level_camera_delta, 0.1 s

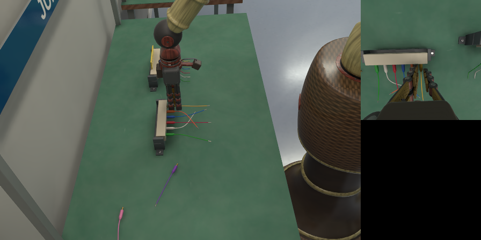R -74 819 850, -1 100 1, -1 -1 100, 15. Base. Camera 879, -5 73 68, 100 7 0

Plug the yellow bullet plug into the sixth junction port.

R502492501500500500500 B500500500
